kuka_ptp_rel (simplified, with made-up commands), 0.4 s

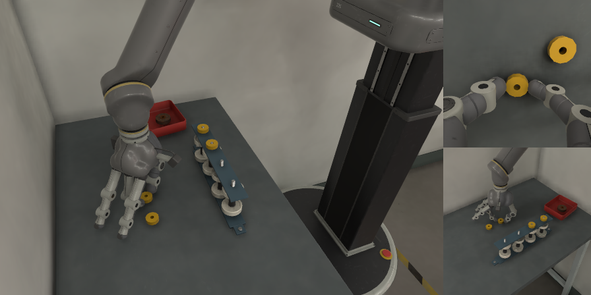R joints -2 74 6 73 -20 39 -43, 686 60 24, 0 0 -100, 71 70 0, 26, tips 0 -26 176, 30 125 157, 0 23 178, -30 125 157. Torso joints 950. Base. Camera 725 641 629, -29 -72 -63, -94 35 2

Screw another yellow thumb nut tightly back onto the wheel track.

GRIP(7.6)
SET_thumb({thumb_x 0.0, thumb_y 8.7, thumb_z -3.8})
SET_index({index_x 0.0, index_y -6.9, index_z 5.9})
SET_middle({middle_x 0.0, middle_y -15.6, middle_z -5.9})
SET_ring({ring_x 0.0, ring_y -7.1, ring_z 6.1})
